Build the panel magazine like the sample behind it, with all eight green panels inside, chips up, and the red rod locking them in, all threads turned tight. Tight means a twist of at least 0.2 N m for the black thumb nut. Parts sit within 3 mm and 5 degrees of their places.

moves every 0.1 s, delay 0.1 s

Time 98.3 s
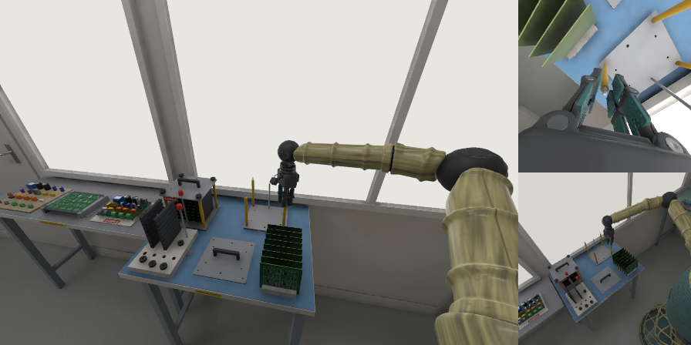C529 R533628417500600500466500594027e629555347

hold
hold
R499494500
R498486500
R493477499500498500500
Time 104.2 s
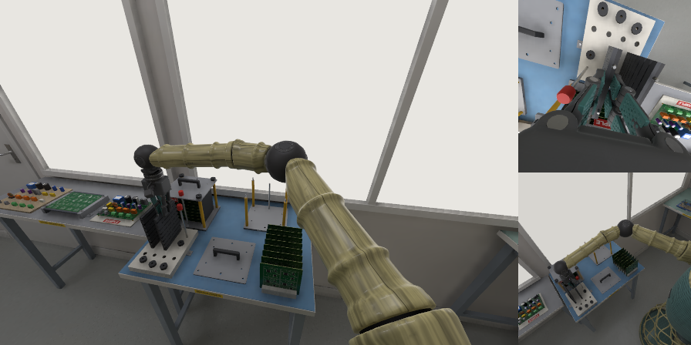C529 R408625401500600500402500519012e523557366

R500462500
R500450500
R499440500
R500438500
R500436500
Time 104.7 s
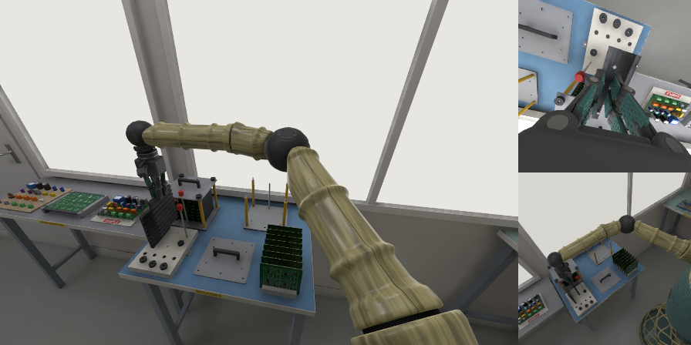C529 R408601401500600500402500519012e523548364

R502438501
R513444506
R527454513
R543473522
R552492527
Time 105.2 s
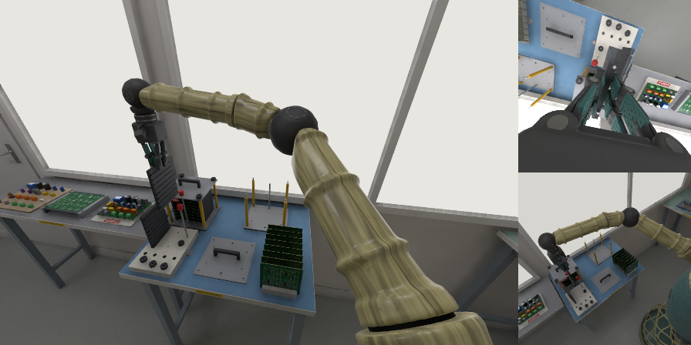C529 R416573405500600500402500519012e525534360

R557501529
R556503527
R556502526
R557502527
R557502528
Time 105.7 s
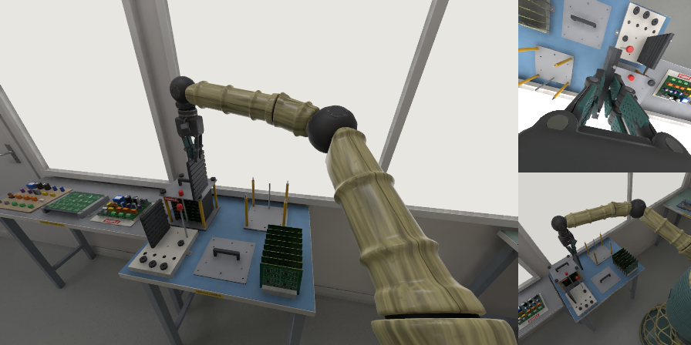C529 R446574419500600500402500519012e549535364

R558502528
R557502527
R556502527
R555502527
R553505527
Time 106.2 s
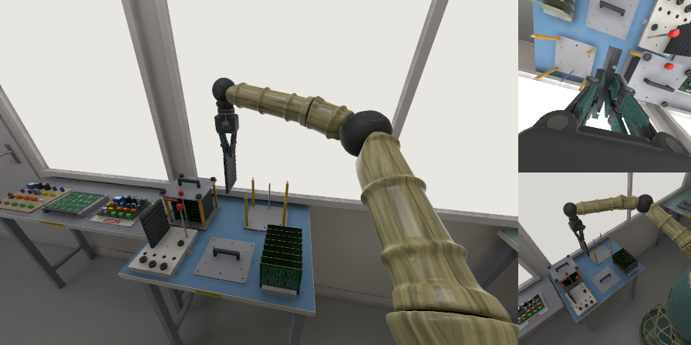C529 R477575434500600500402500519012e571538364

R546514523
R536525517
R521535510
R509541504
R502544500
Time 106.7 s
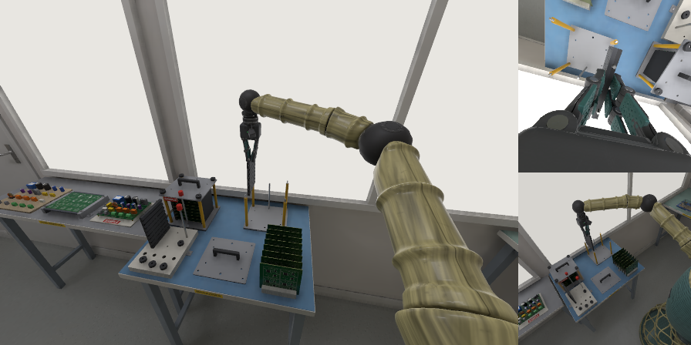C529 R496588444500600500402500519012e584544364

R500543499
R500543499
R499543499
R499543499
R499540499e504522503
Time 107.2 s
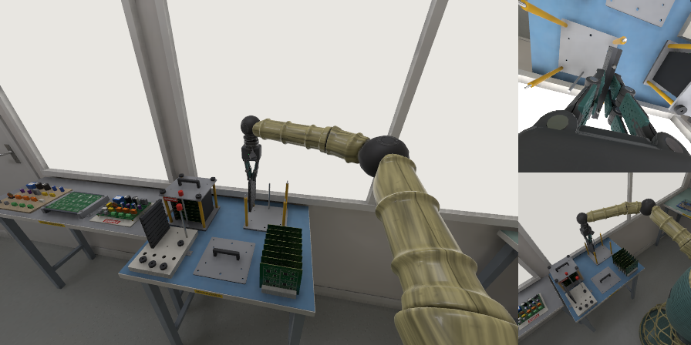C529 R497613444500600500402500519012e588554366

R500531499
R500521499
R500509499
hold
hold
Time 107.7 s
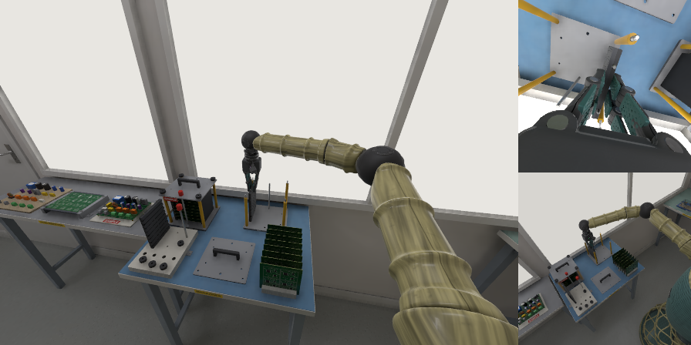C529 R497626444500600500402500519012e589562367

hold
hold
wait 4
R500500499499500499500
R501502499
R500503499
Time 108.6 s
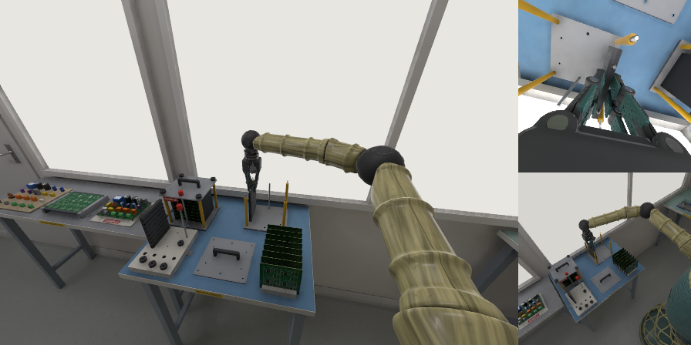C529 R497625444500600499402501519012e588562367

R500503499
R500502499
R500503500
hold
hold
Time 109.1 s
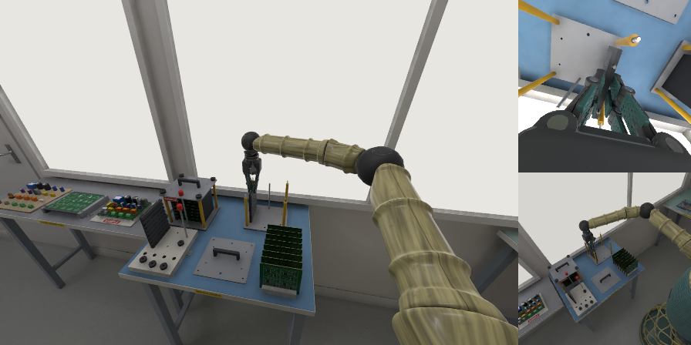C529 R497627444501600499402501519012e588562367

hold
R500502501
hold
R499501500
R499502499
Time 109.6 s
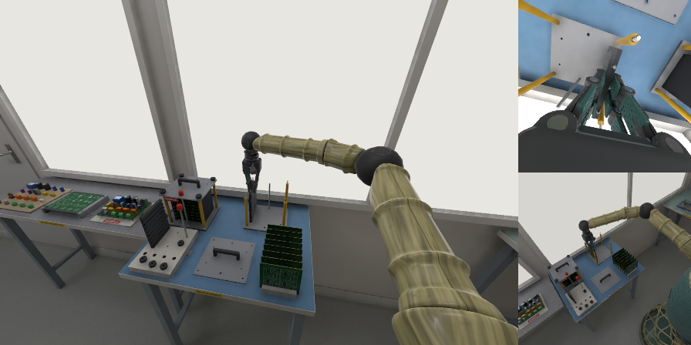C529 R497627444501600499402501519012e588562367

R499501498
R501501499
hold
R501502500
R499503500
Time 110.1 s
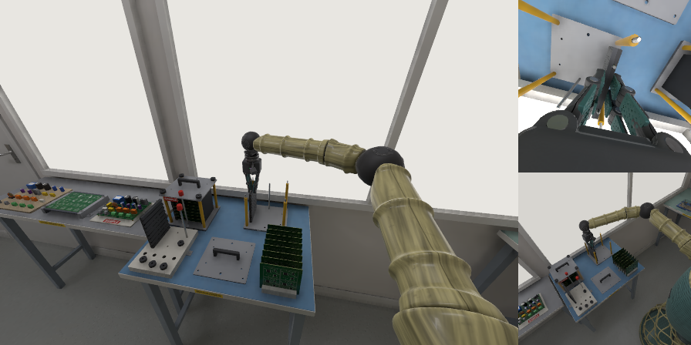C529 R497627444501600499402501519012e589562367

R499503501
hold
hold
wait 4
R500500500
R500498500
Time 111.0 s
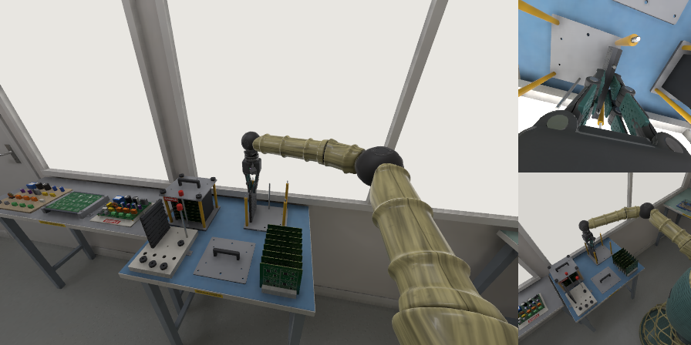C529 R497627444501600499402501519012e588562367

R500496500
hold
hold
hold
hold
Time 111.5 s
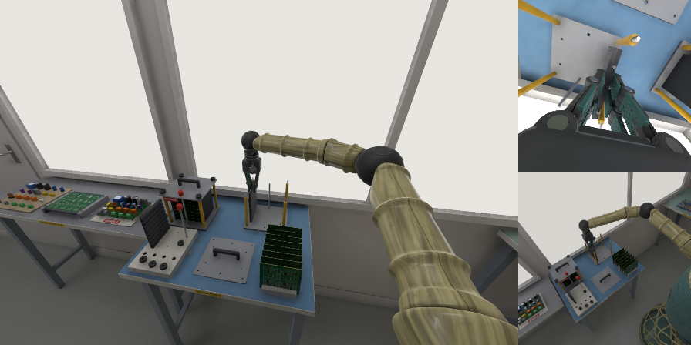C529 R497626444501600499402501519012e588562367

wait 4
R500500500
R500502500500500499500
R500503499
R499503499
hold
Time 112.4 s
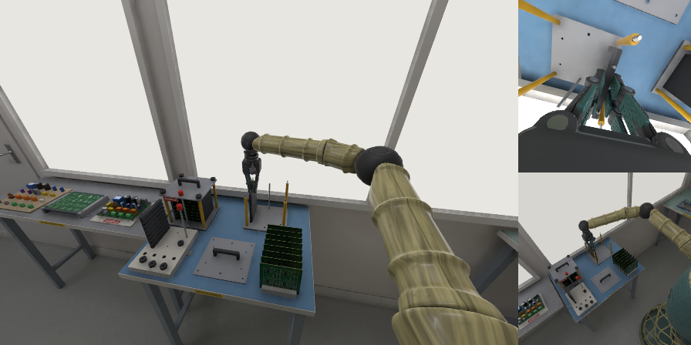C529 R497627444502600499402502519012e588562367

hold
hold
R500501499
R500503499
hold
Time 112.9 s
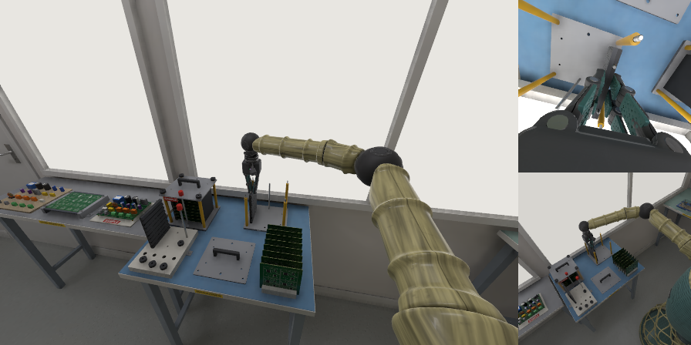C529 R497628444502600499402502519012e588562367

hold
hold
R499500500500500500520
hold
hold
hold
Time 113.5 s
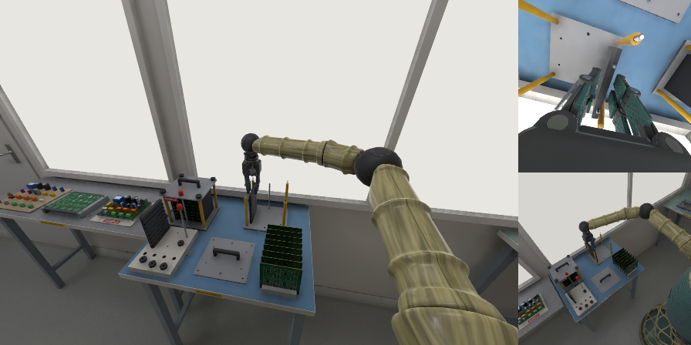C529 R497629444502600499402502519031e588563367

hold
hold
R499495499
R499487499
R494478497
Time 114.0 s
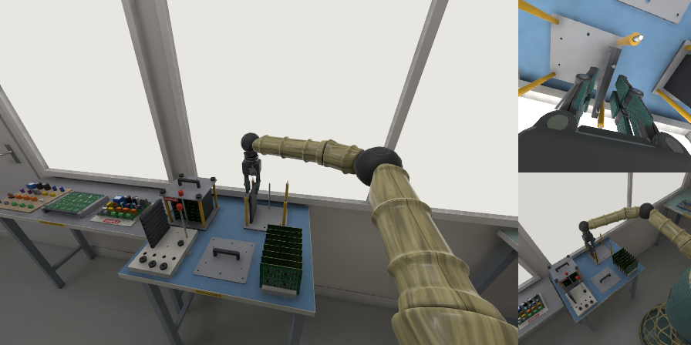C529 R497628444501600499402502519032e588563367

R485472494
R470473489500500500504
R455481482
R446488478
R443491477
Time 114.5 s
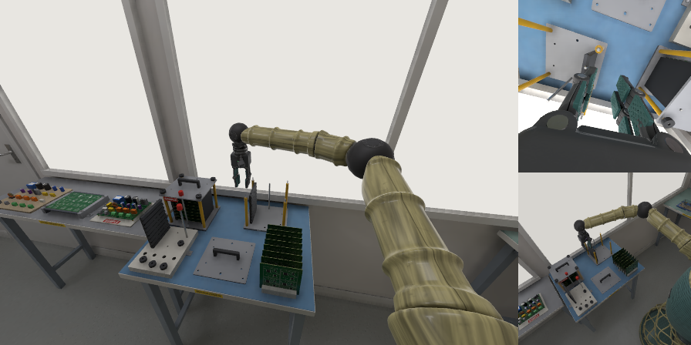C529 R482616438501600499402502519036e581556368

R444492478
R444493478500500501500
R442493477
R442493477
R442492477
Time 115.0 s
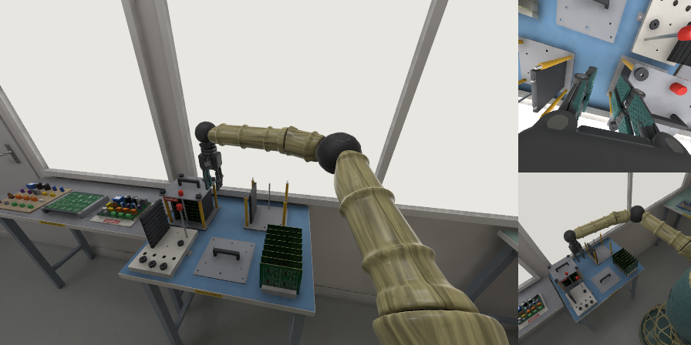C529 R452612426501600499402501519036e559553370

R443492477
R444493477501500501500
R444493478
R444493478
R443493477
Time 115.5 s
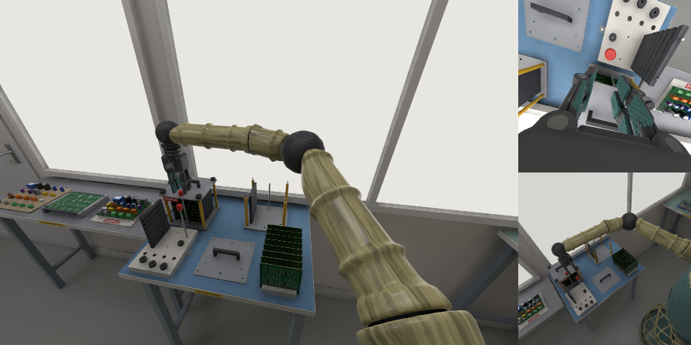C529 R421608415501600499402501519036e533551367

R444493477
R446493478
R458497483
R476504490501500501500
R492507498
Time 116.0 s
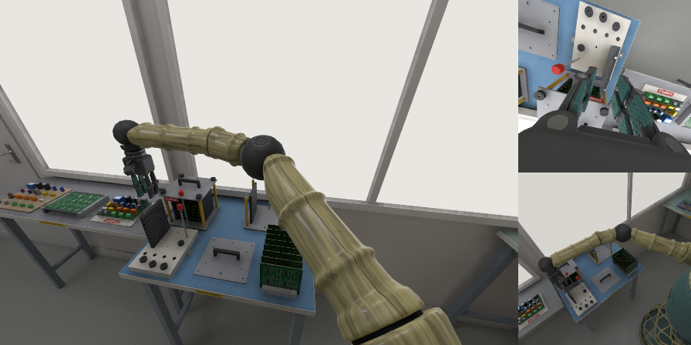C529 R395605405501600499402501519036e507551360

R500504500
hold
R499499499
hold
hold
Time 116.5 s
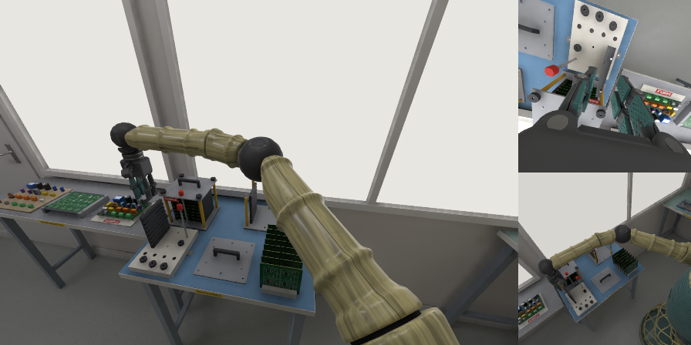C529 R394607404500600500402500519036e505552359

hold
R502500500
hold
hold
R499499500
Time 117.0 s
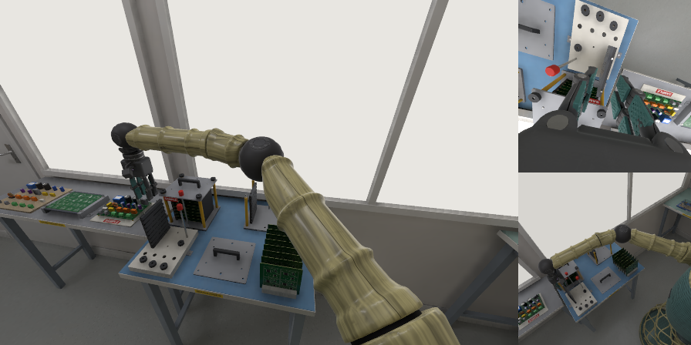C529 R394607404500600500402500519036e506552359

hold
hold
R500508499
R499516499
R499522500
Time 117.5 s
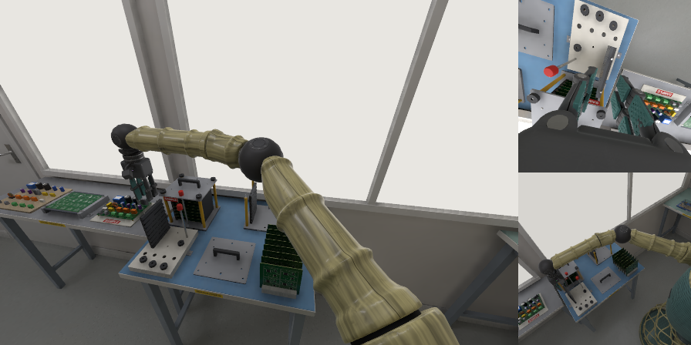C529 R394609404500600500402500519036e505553360

R499524500
R500525500
R500523500
R500519500
R500516499
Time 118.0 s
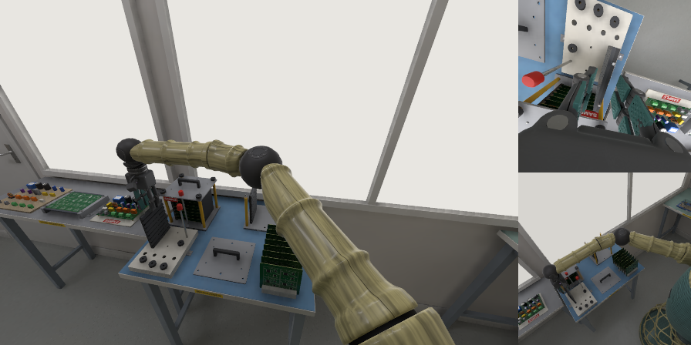C529 R393621404500600500402500519036e505559361

R500509499
hold
hold
R500499499500500500464
hold
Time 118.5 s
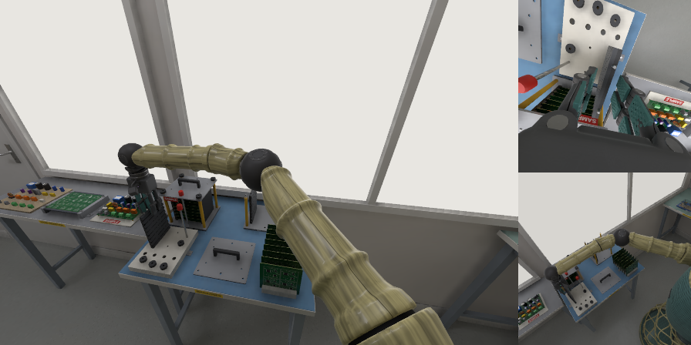C529 R393625404500600500402500519036e506561361

hold
hold
hold
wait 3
R500490500
R500479500
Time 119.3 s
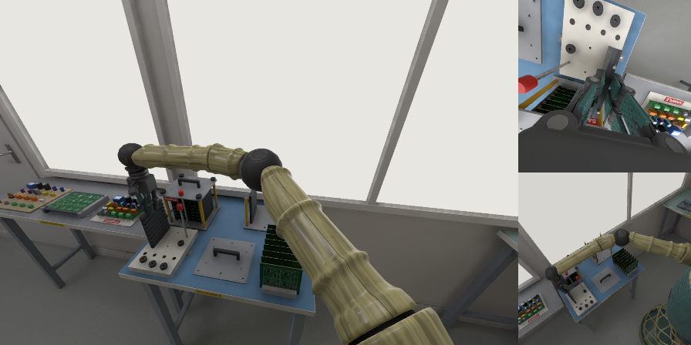C529 R394625404500600500402500519012e506561361

R500462500
R500451499
R500440500
R500437500
R500436500
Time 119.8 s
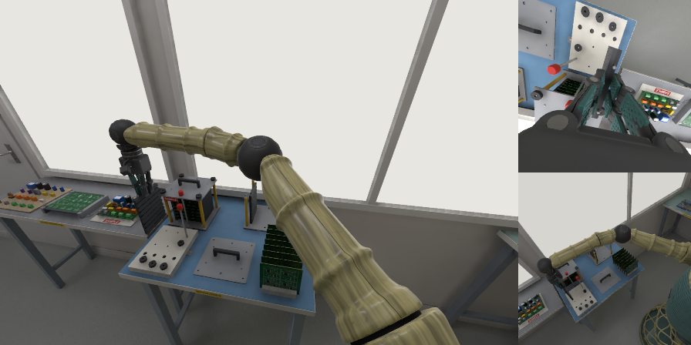C529 R394601404500600500402500519012e505551359

R503439501500502500500
R513448503500509500500
R527460507500517500500
R544477511500527500500
R556492514500535500500
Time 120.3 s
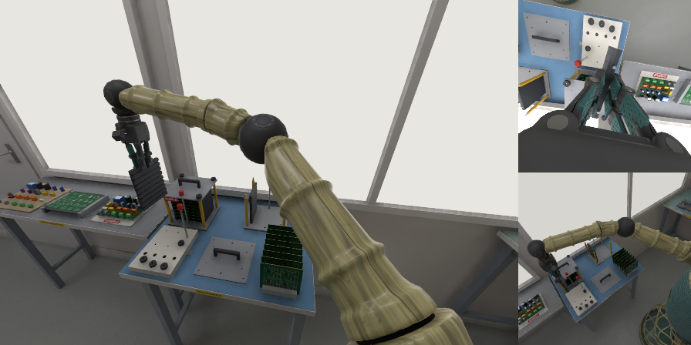C529 R402574406500600500407500536012e507537355

R561499515500539500500
R561500515500539500500
R560499514499539500500
R561499514499539499500
R561499515500540499500
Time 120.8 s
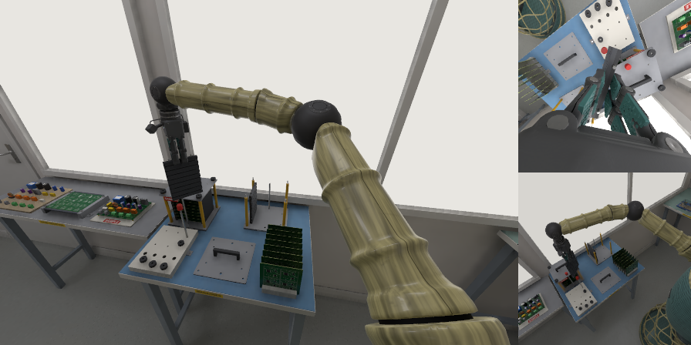C529 R433573413499600500453500588012e538531361

R561499515500539499500
R561499515500539500500
R561499515500539500500
R560499514500539500500
R559499514499539499500
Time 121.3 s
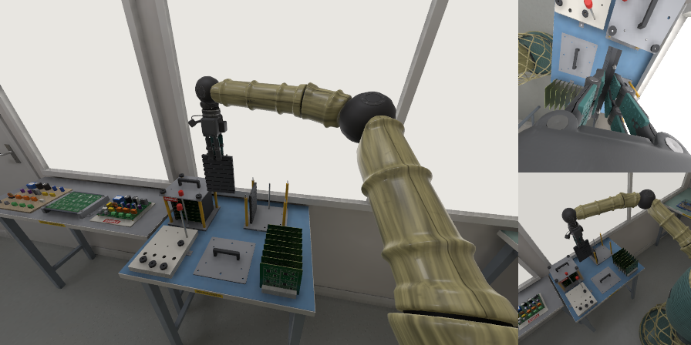C529 R466574421499600500524500597012e566527360

R559498514499539499500
R559499514500539499500
R560498514501539499500
R560498514500539500500
R559498514500539500500
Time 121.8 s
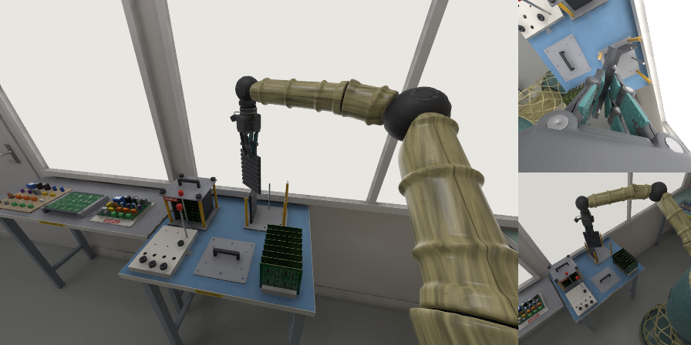C529 R498574429500600500583500556012e589524354

R559499515500539499500e533501488
R557500514500537499500
R554504513500535499500
R540516509500526499500
R523530505500516500500
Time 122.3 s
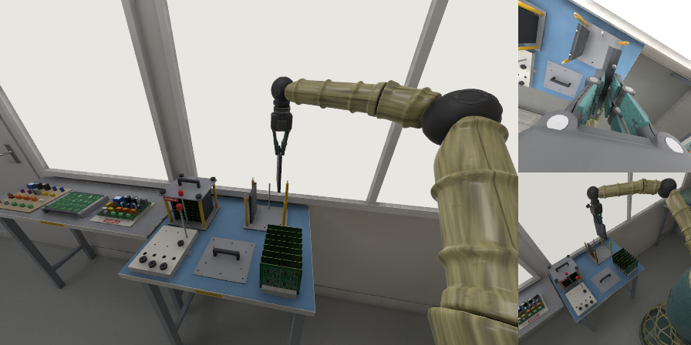C529 R529575436500600500600500491012e607524347

R509540502500507500500
R502543500500502499500
R500543498
R500543498500500500500
R500543499
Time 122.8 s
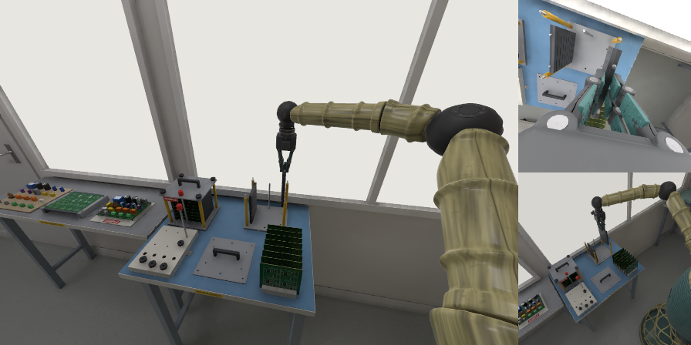C529 R533598437500600500598500481012e613531348

R499543499
R498543499
R498540499e501519507
R499531499
R499521499
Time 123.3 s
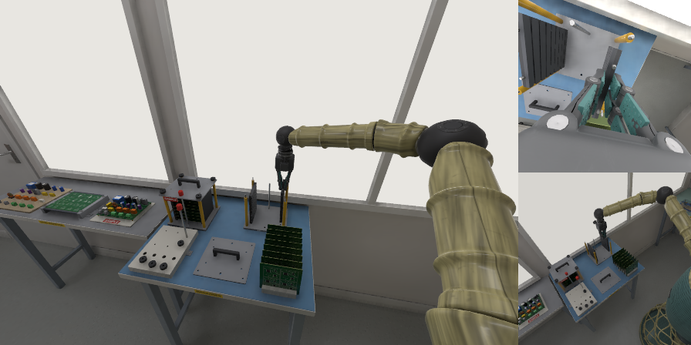C529 R533621437500600500598500481012e614540351

R499509499
hold
hold
hold
hold
hold
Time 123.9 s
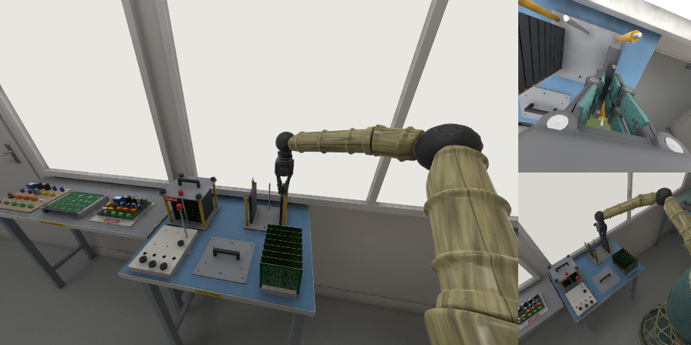C529 R533625437500600500598500481012e614543352

hold
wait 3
R500499501502500501500
R501500503503500501500
R501502502
R500503501
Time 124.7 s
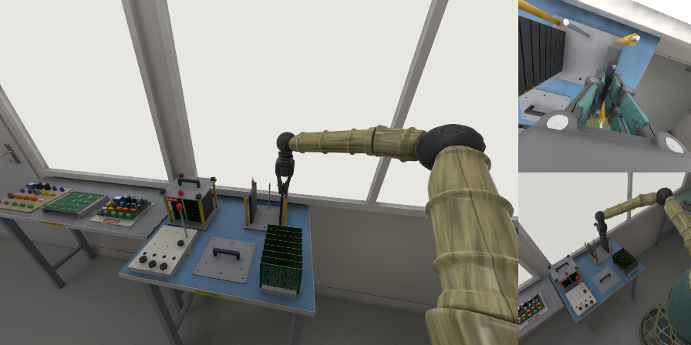C529 R533625438499600503598501481012e615543352

R499504500
R499504499
hold
hold
hold
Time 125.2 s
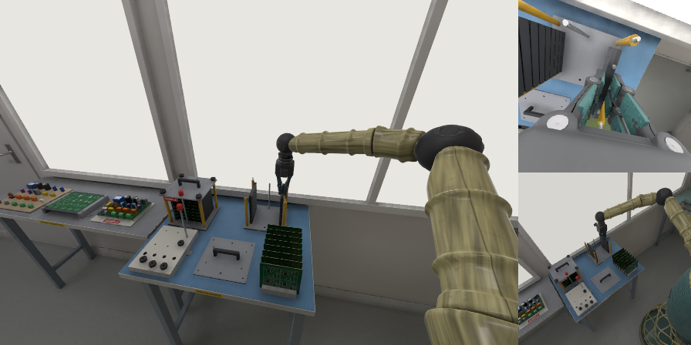C529 R533626438499600503598501481012e615543352

R500502500
R500501500
hold
R499501499
R499500498
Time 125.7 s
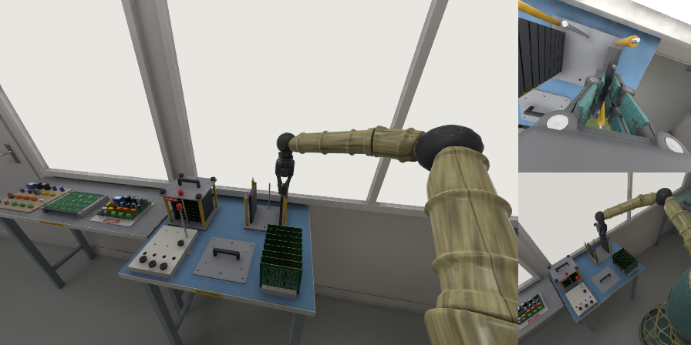C529 R533626438499600502598501481012e614543352

hold
R501501498
R501501499
R500502499
R499504500
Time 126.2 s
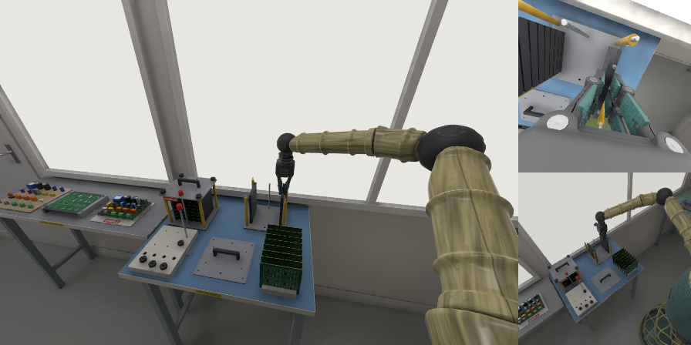C529 R534626438499600503598502481012e615543352

hold
hold
hold
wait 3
R499500499
R499498499
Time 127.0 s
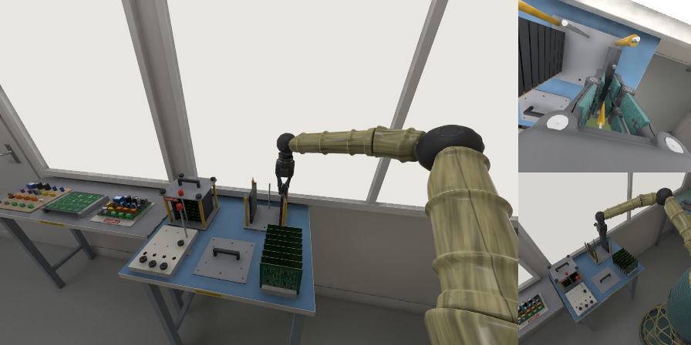C529 R533626438499600503598501481012e615543352

R500496499
R500495500
hold
R499498499
hold
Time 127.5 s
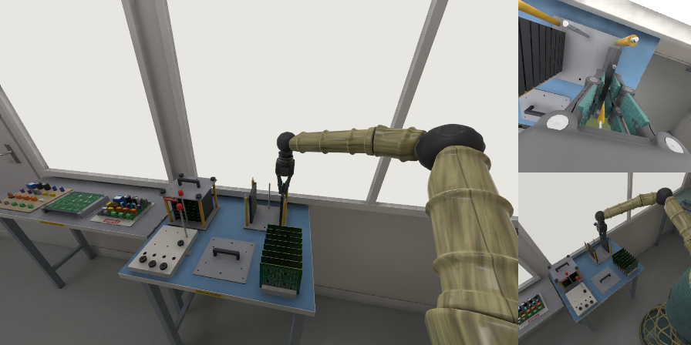C529 R533625438499600502598501481012e615543352

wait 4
R499500500
R499502500501500501500
R499504499
R500504499
hold
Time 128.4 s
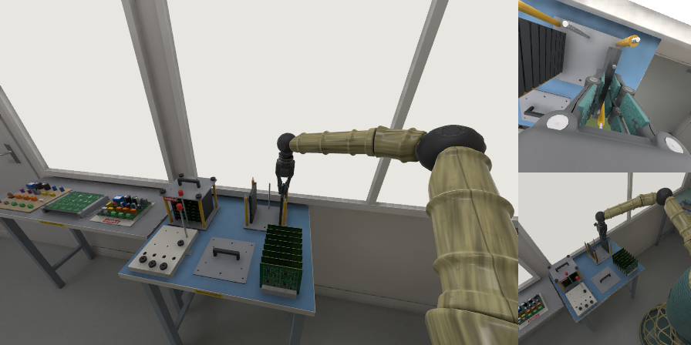C529 R533626438498600503598502481012e615543351

hold
R499500499
R499497499
R499496499
R499495499
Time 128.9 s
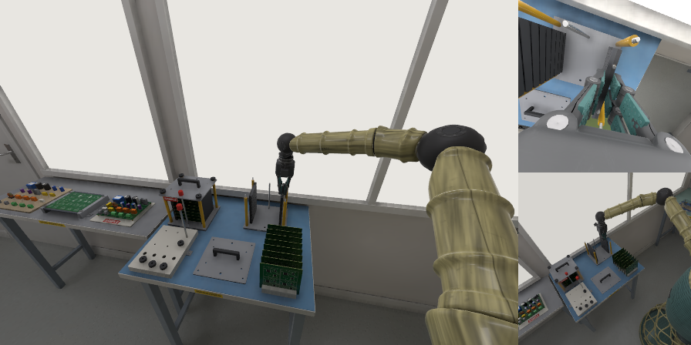C529 R533626438498600503598502481012e615543351

hold
hold
hold
hold
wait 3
R500500499499500500500
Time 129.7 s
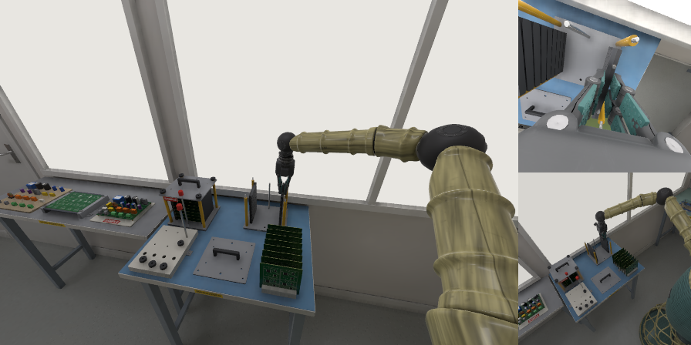C529 R533625438498600503598502481012e615543351

R500502498
R500504498
R500504499
hold
hold
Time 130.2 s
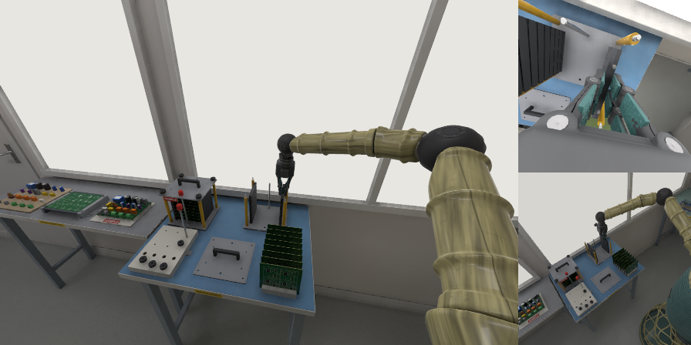C529 R534627438498600503598502481012e615544351

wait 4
R499498499
hold
hold
hold
R499501499
R499502499
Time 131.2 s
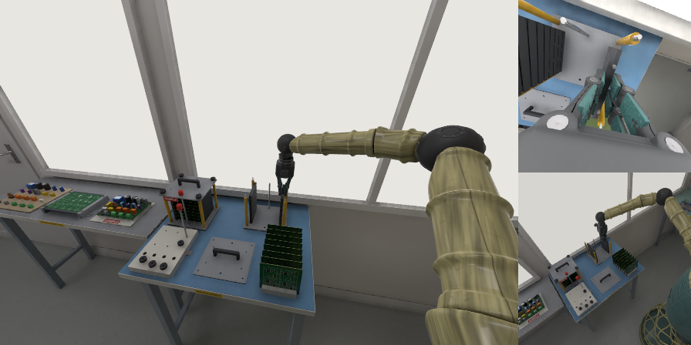C529 R533627438498600503598502481012e615543351

hold
hold
R500499499
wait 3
R499500499500500500520
hold
